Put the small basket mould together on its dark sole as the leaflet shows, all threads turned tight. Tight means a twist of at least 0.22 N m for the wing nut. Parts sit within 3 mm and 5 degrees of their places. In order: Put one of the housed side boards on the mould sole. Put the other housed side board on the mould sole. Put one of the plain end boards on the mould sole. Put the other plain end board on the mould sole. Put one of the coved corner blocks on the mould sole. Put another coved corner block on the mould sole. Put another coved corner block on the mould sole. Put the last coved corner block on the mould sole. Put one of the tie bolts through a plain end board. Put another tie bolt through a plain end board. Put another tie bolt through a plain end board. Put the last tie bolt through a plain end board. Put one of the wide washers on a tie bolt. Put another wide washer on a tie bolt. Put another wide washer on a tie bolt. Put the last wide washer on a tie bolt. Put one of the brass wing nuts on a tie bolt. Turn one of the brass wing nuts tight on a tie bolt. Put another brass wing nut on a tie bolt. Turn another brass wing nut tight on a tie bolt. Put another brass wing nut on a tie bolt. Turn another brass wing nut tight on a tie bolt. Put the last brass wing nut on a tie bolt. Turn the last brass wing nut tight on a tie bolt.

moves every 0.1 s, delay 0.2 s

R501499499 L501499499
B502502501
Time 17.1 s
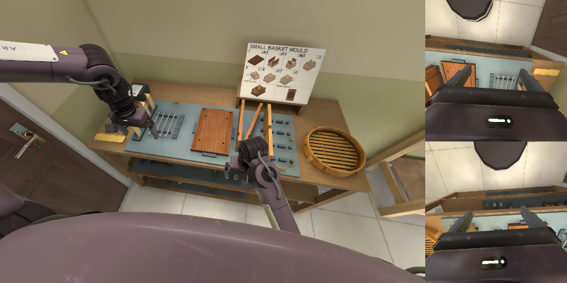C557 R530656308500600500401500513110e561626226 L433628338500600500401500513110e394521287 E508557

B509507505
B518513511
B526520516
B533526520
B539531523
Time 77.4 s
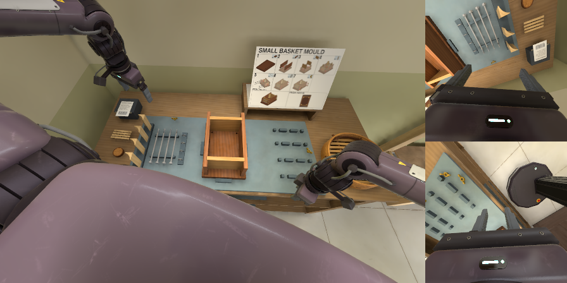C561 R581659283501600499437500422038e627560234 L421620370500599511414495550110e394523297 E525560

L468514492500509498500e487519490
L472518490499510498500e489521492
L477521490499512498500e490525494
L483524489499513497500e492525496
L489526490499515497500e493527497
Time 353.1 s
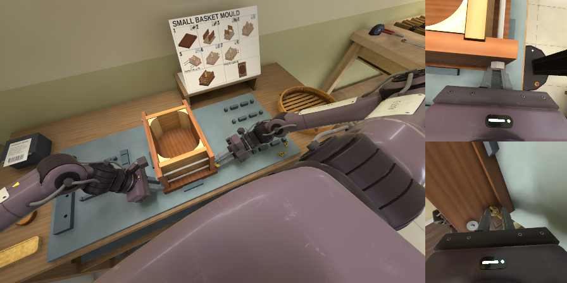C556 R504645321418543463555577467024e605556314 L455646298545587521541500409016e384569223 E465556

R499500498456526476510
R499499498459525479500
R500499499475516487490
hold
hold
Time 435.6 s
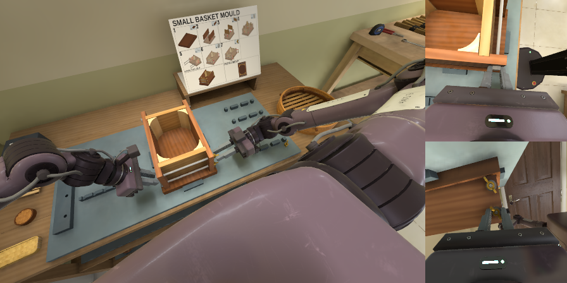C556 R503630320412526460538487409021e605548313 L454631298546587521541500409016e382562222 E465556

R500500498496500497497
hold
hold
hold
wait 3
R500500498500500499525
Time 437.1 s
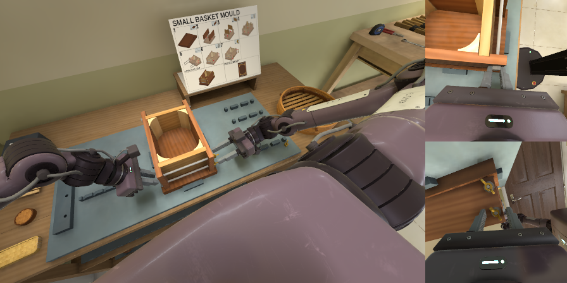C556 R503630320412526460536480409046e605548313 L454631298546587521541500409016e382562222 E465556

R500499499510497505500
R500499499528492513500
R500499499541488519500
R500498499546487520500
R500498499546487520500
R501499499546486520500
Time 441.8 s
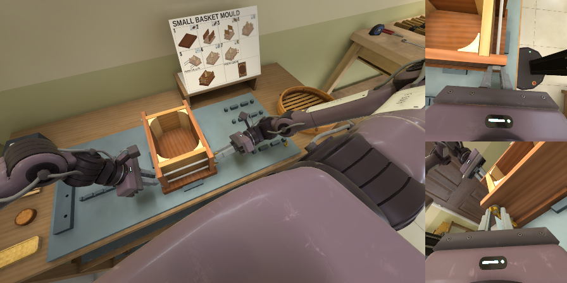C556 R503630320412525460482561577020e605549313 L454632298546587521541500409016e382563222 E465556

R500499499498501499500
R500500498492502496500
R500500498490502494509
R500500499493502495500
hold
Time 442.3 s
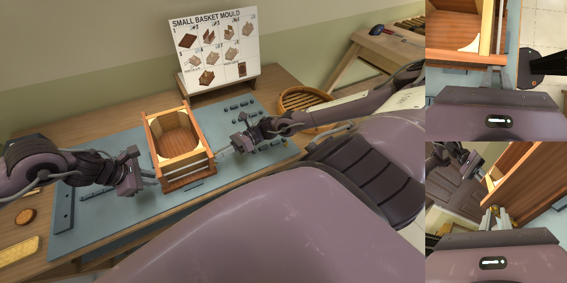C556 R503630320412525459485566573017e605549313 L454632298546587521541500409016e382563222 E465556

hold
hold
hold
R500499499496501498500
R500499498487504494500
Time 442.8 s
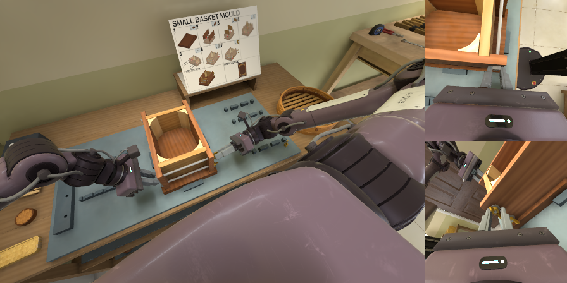C556 R503630320412526460488570571019e605548313 L454632298546587521541500409016e382563222 E465556

R500499498479507491500
R500499499501500500500 L500499499500500500500
hold
hold
hold
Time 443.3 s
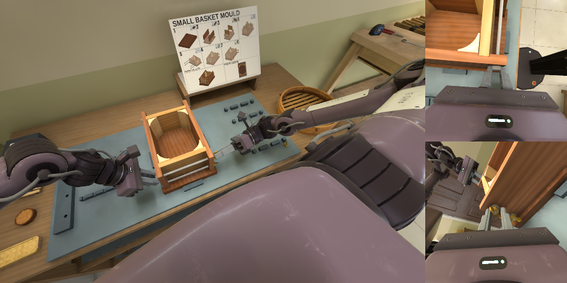C556 R503630320413527459492575566019e605548313 L455632298546587521541500409016e382562223 E465556

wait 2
R500500498497501499500
R500500498494502498500
R500500498492503497500
R500500498492503497500
R500499499494502497497
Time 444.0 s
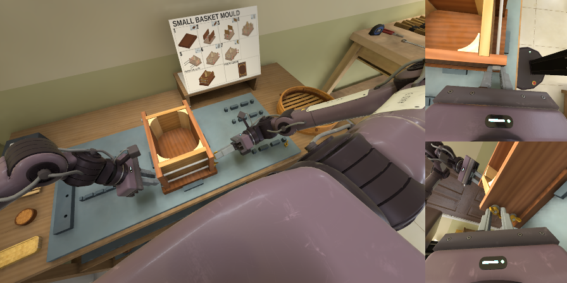C556 R504630320412526460495579561021e605549313 L455632298546587521541500409016e382562223 E465556

R500499499497501498505
R500499499498501499500
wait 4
R502499500499501499523 L500499499500500500514
R504499501
hold
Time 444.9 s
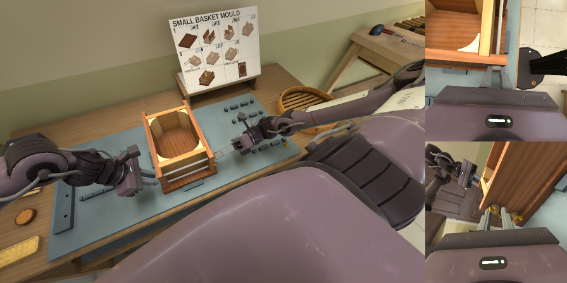C556 R504630320412526460498582557022e605549313 L455632299546587520541500409016e382562223 E465556

hold
R504499501
hold
L500500498
hold
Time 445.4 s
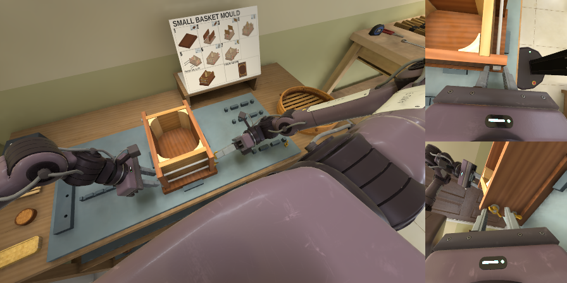C556 R505630321412526460499583556046e605548313 L454631299545587520541500409030e382562223 E465556

hold
R500499498
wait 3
R512497504 L494498496
R523496509 L488496497501500500500
R525497508 L484496510502500501500
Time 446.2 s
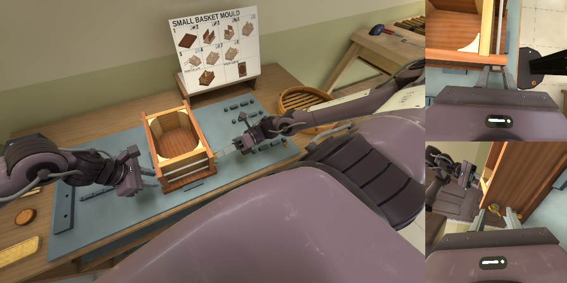C556 R507630322412526460499583556046e605546313 L454631298545587520541500409030e382562222 E465556

R523499506500501498500 L481498527503499503497
R527505509499507488500 L478499543506498506500
R533510510499514477500 L476499551509498510500
R536512510499518472500 L476499553511498512481
R536511509500519472493 L476499553511498512473
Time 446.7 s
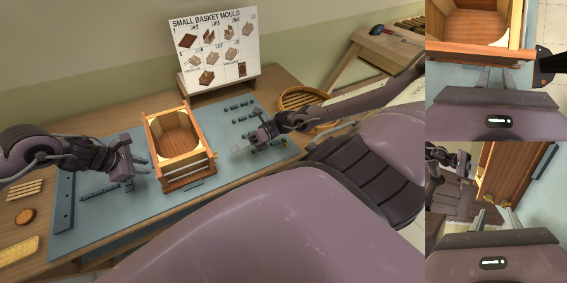C556 R522632327415542469521582554046e605532310 L442631315537588529542512410027e384560228 E465556

R537510510501520473500 L475499553511498512500
R538510511501522475487 L475499554511497512500
R538510511502523476500 L475499554511497513500
R539510511503523477480 L476498553510497513500
R539509511505524478500 L479498545508498511500
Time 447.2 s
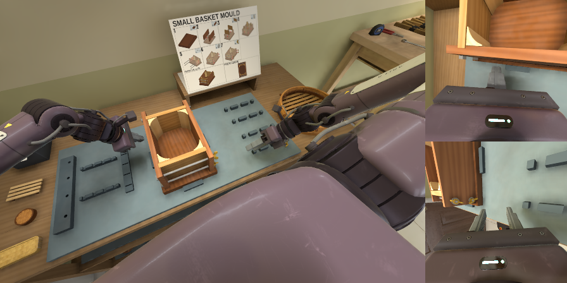C556 R543638334439580501575557535034e600512302 L429631345516587547540538416000e391558244 E465556

R539508510507525479494 L484499533507498509500
R540506510508526480500 L493498519
R540505510509526480500 L502498506
R540505510511526481500 L505499501
R540505510512526483500 L504500500
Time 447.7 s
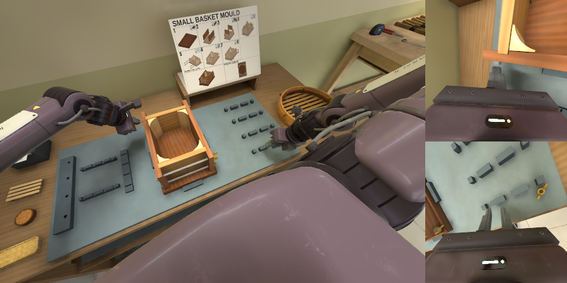C556 R564642341482593531598520496020e597507299 L423630361504584555536550421000e398557252 E465556

R537504509513523485500 L502500500
R531503507512519487500 L501499499500500500529
R520501504508513492500 L500499498
R510500502505507496500 L499499498
R504500500
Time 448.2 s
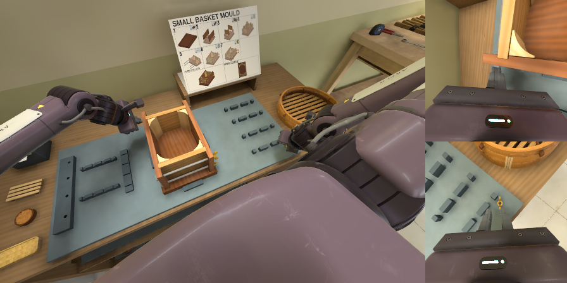C556 R582644346520584550592501461020e600513303 L424630361503584555536550421000e398558253 E465556

R502500499501501499500
hold
hold
hold
R499509498
R499517498499499500500
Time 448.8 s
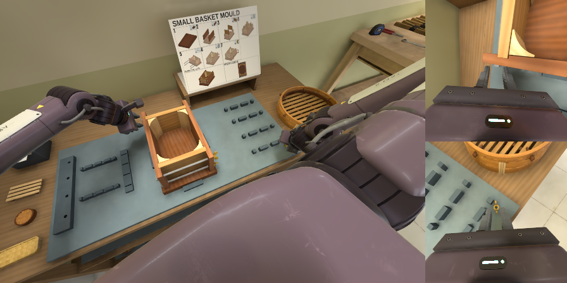C556 R583644346523583551591500458020e600515304 L424630361504584555536550421029e398558253 E465556

R500512499
R501503499
hold
hold
hold
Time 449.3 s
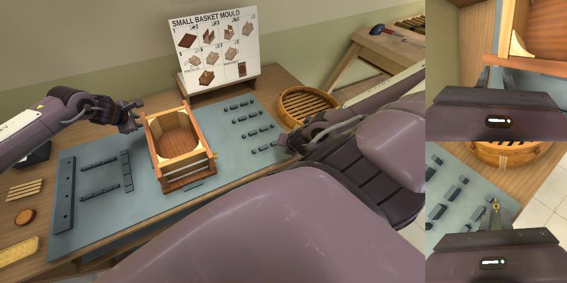C556 R583649346523583550591500459020e601519306 L424630361504584555536550421029e398558253 E465556

hold
hold
hold
R500500499
R500503499
R500505498
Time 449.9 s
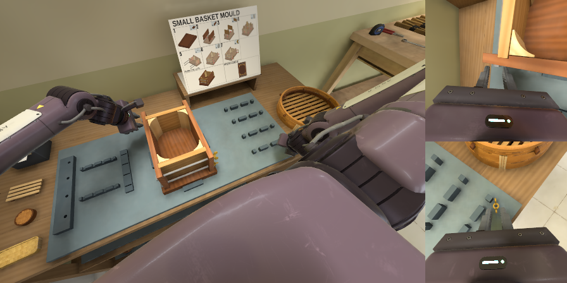C556 R583649346523583550591500459020e601519306 L424630361504584555536550421029e398558253 E465556

R500505498
R500504499
R500505499
R500505498
R500504498
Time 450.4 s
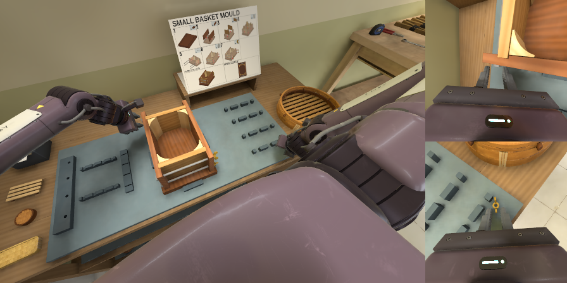C556 R583653346523583550591500459020e602523308 L424630361504584555536550421029e398558253 E465556

R500502499
hold
hold
R500500498 L501499499
R500501498 L503500500
L504501501
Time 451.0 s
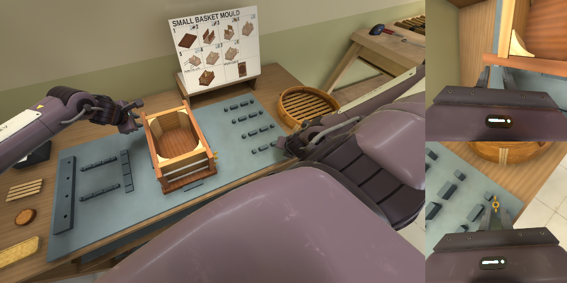C556 R583654346523583550591500459020e603524308 L424630361504584555536550421029e398558253 E465556

L503501501
R500499499
hold
R500499499501500500480 L500499498500500500471
hold
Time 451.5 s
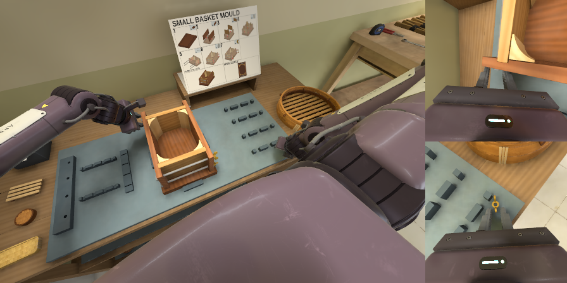C556 R583655346523583550591500459020e603525308 L425631362504584555536550421029e399558254 E465556

hold
hold
hold
hold
hold
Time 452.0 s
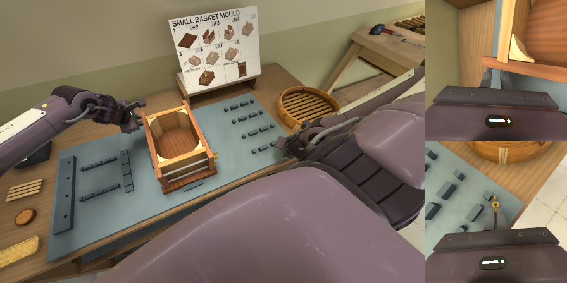C556 R583655346523583551591500459003e603525308 L425631362503584555536550421016e399558254 E465556

hold
R500492498
R499482498500500501500
R498463499498500508500
R495446499497500516500
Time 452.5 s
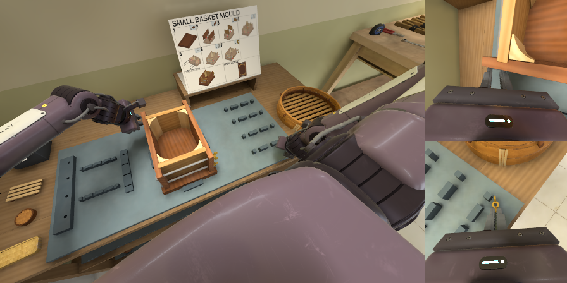C556 R583651346522583551591501459003e602521307 L425631362504584555536550421016e399558254 E465556

R488437501496501522500
R478437504495501524500e482454438
R463449511493500524500e506487444
R449464517492500524500e529519463
R440479523492501524500e540541492
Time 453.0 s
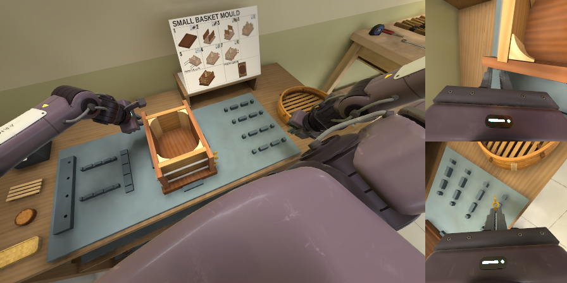C556 R573621349489590543585531457003e595495280 L425631362503584555536550421016e400558255 E465556

R435490526491501524500e533545521
R432496526490500523500
R432497524489500522500
R433496523489500522500
R434496522489499522500
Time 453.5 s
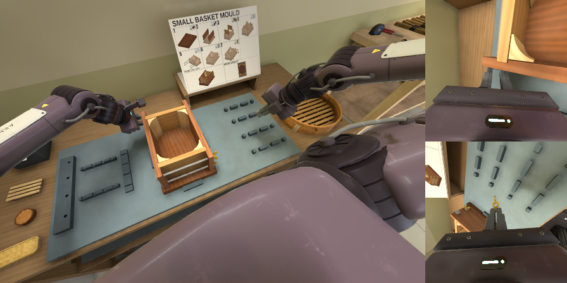C556 R537615362451583526565555447003e608517290 L425631362503584554536550421016e399558254 E465556

R435496522488499522500
R435497523486499521500
R436503523486498520500
R439509521486498519500
R448511515488498516500
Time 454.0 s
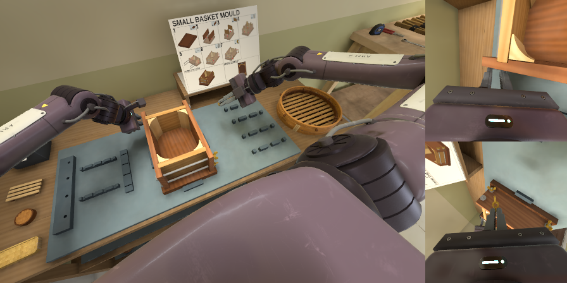C556 R502615375421561505543561433003e605550314 L425631362503584555536550421016e399558254 E465556

R460509508491498512500
R475506502495499506500
R488503499
R497501498500500500500
hold
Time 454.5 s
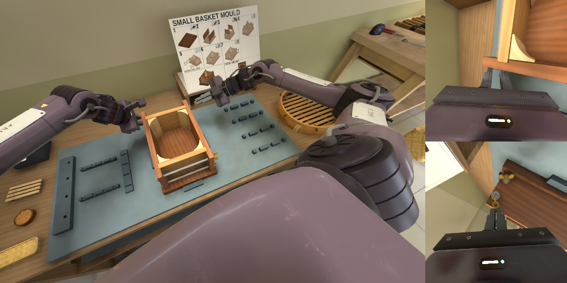C556 R483620380412546495534557425003e592571323 L425631362503584555536550421016e400558253 E465556

R500499498
hold
hold
hold
hold
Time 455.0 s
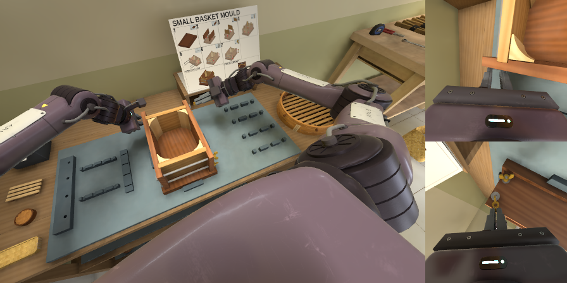C556 R483620380411546495534557425003e592571323 L425631362503584554536550421016e400558254 E465556

R497505502
R494511505
R493512505
R495510504
R496505501
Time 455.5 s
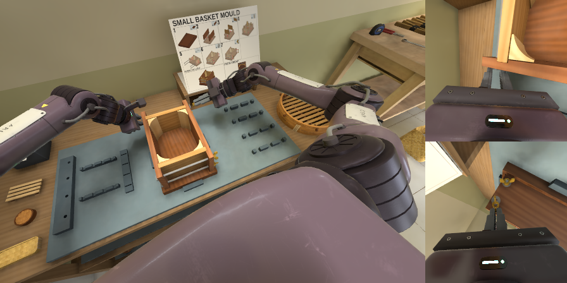C556 R481624382411546494534557425003e588574325 L425631362503584555536550421016e400558253 E465556

R497500498
R496499497
R496499496
R495499496
R495498496
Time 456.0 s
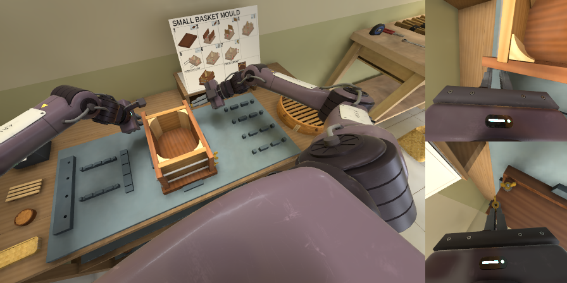C556 R479626382412546495534557425003e587576325 L425631362503584555536550421016e400558253 E465556

hold
R499499497
hold
hold
R499499498500500500540
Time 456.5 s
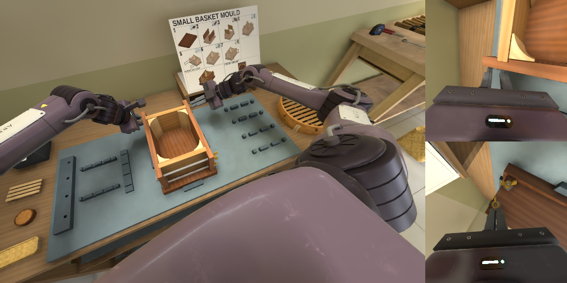C556 R477626382411546495534557425003e586576325 L425631362503584555536550421016e399558253 E465556

R499499498500500500540
R499499498500500500540
R499499498500500500540
R500499498501500500528 L500499499501500500500
hold
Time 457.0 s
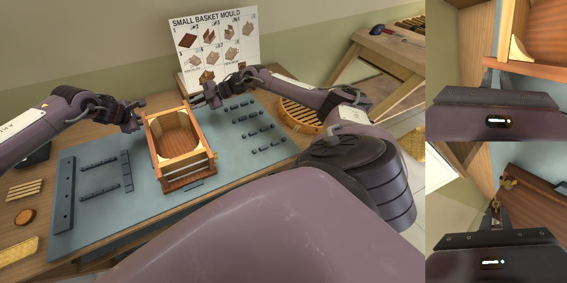C556 R477626382411546495534557425033e586576325 L425631362503584554536550421016e400558254 E465556

R501499498500500500500 L500499498
hold
R500500500508494503500
R499503501523483508500
R499504502533476512500
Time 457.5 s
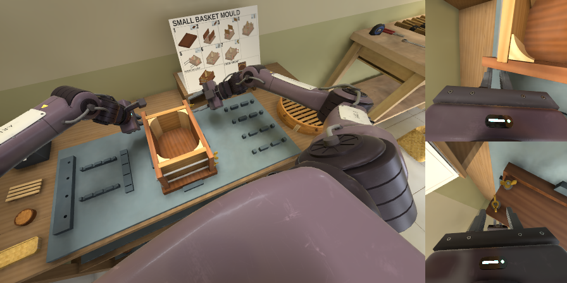C556 R477626382411545494536561429046e586576326 L425631362503583555536550422016e399558253 E465556

R499504503537475514500
R499504503538477516500
R499504502538479517500
R500503500538481516500
R500501499540485513500
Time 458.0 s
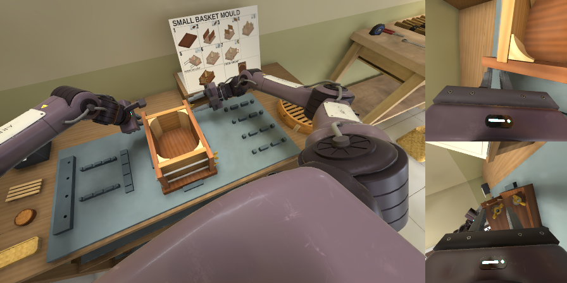C556 R477629384407529478529596500046e576576331 L425631362503583555536550421016e399558253 E465556

R500499498542488511500
R500499497542489511500
R500498498542489511500
R500499499542489510500
R499499499542489510500
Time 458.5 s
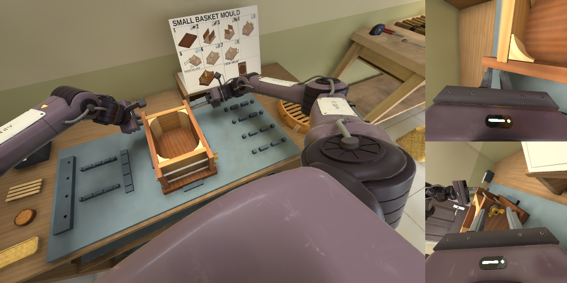C556 R477629384407525475499569573046e575573333 L425631362503583555536550422016e399558253 E465556

R500500498542488511500
R500499498542488511500
R500498499542489511500
R500499499532492508476
R500499498515496504500
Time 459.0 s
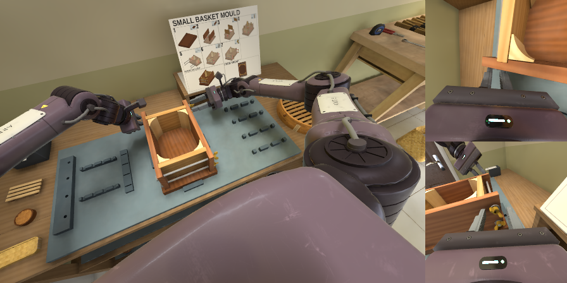C556 R477629384407526475473493596046e575570334 L425631362503583555536550421016e399558253 E465556

hold
hold
hold
hold
R500499499488503497500
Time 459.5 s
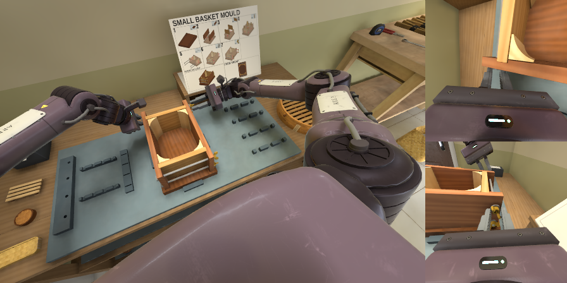C556 R477629384407525475470480593022e575569334 L425631362503583555536550422016e399558253 E465556

R500500499468509491500
R500500498454513487500
R500500498449514487500
R500499498448514487500
R500499498449514487500
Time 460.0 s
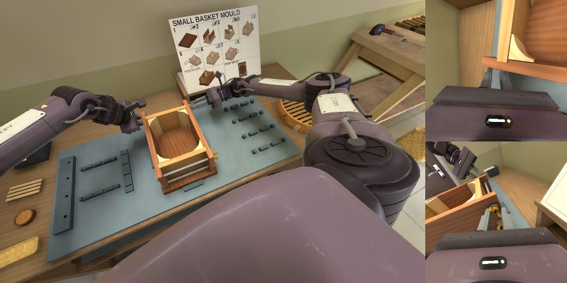C556 R477630384407526475488542590023e575572333 L425631362503583555536550421016e399558253 E465556

R499499499449514487500
R499499499449514487500
R500499499449514486500
R500499498449514486500
R500499498449514487500
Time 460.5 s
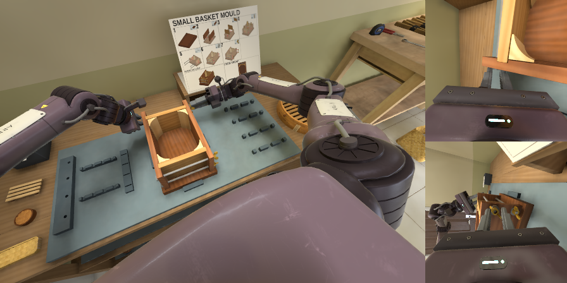C556 R477630384407526475523596514023e573576333 L425631362503583555536550422016e399558253 E465556

R499500498449514487500
R499500498449514486500
R500499498449514486500
R500499498473508493500
R500499498515496504500
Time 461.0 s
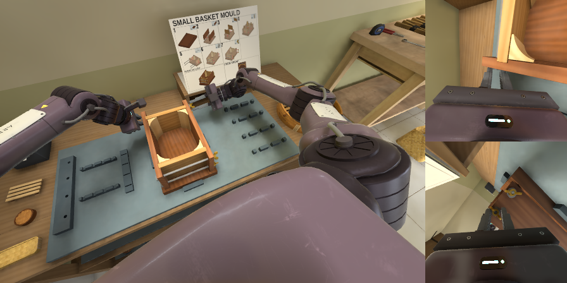C556 R477630384407526475535555424023e569580333 L425631362503583555536550422016e399558253 E465556

R500498497543488511523
R500497497553486513500
R500498497554486513500
R500498498553485514500
R500498498552485514500
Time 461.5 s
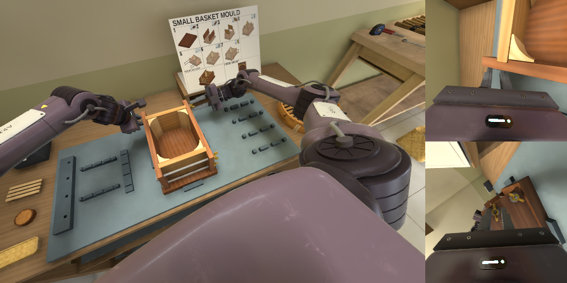C556 R477630384407526475531593482022e573577332 L425631362503583555536550422016e399558253 E465556

R500498498552486513500
R500498498553486513500
R500499498553486514500
R500499498552486514500
R500499498552486514500
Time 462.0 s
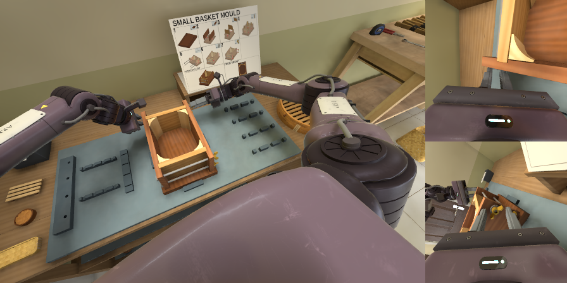C556 R477629384407526475498566575046e575572333 L425631362503583555536550422016e399558253 E465556

R500499499553485513500
R500499499553485513500
R499498499552486514500
R500499498552486514500
R500499498540489510477
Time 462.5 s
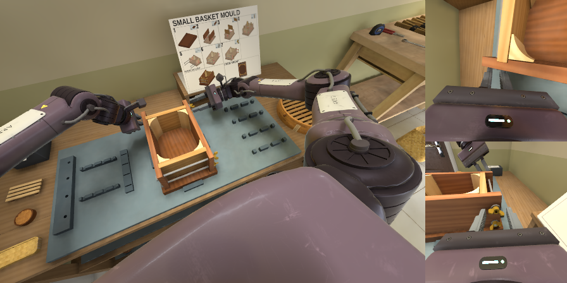C556 R477629384407526475468470590046e575569334 L425631362503583555536550422016e399558253 E465556

R500499498519495505500
hold
R500499498500500500500
hold
hold
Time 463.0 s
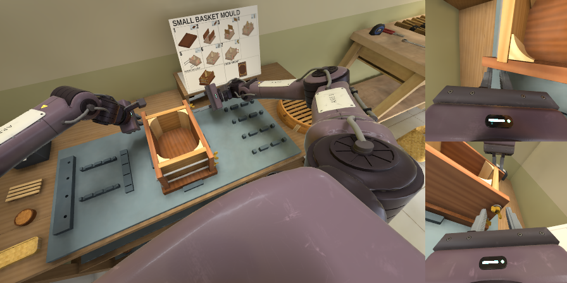C556 R477630384407526475465437569029e574568335 L425631362503583555536550422016e399558253 E465556

hold
hold
R500499499488503497500
R499500499467509491500
R499500499453513487500
R500500498448514486500
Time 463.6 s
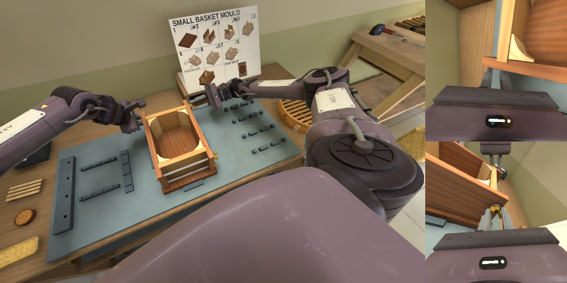C556 R477630384407526475466457584023e574568335 L425631362503583555536550422016e399558253 E465556

R500500498447515487500
R500499498447515487500
R501499498448514486500
R500498498448514486500
R500498498448515486500
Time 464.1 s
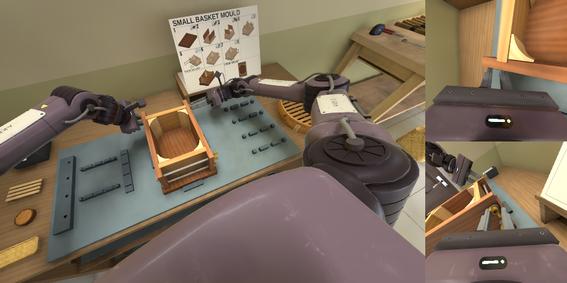C556 R477630384407526475493555583023e575572333 L425631362503583555536550421016e399558253 E465556

R499499498448515487497
R499499498448514487500
R500499499448514487496
R499499499448514486500
R499499498447514486503
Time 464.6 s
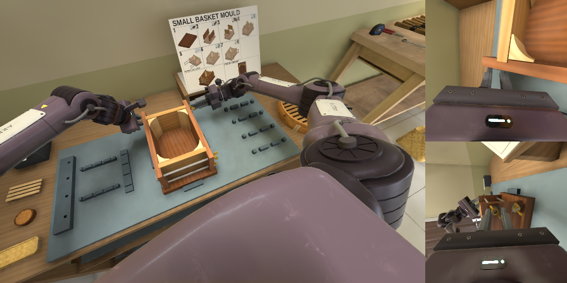C556 R477630384407525475527596497019e573576332 L425631362503583555536550422016e399558253 E465556

R500500498447515486500
R500500498448515486500
R500499498460511489500
R500499498481505495500
hold
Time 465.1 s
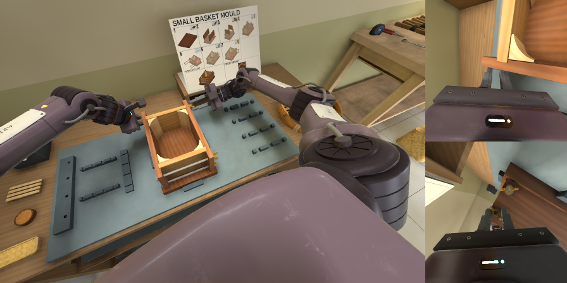C556 R477630384407526475534544417023e569581332 L425631362503583555536550422016e399558253 E465556

hold
hold
hold
R500499497522494505523
R500499497543488511500
R500497497551486513500
